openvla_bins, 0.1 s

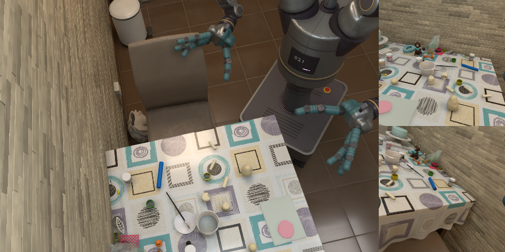R 81 -301 1762, -43 84 -32, -87 -48 -9, 202, tips 0 -119 232, 37 165 206, 0 116 235, -37 165 206. L 509 37 1441, -91 42 -6, -41 -84 37, 202, tips 0 119 232, 37 -164 206, 0 -116 235, -37 -164 206. Camera 1669, -7 -46 -89

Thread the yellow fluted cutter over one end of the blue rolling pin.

121 141 125 128 128 128 234 128 131 128 128 128 128 128 125 128 128 128 128 122 136 136 133 134 127 233 128 125 128 128 128 128 128 131 128 128 128 128
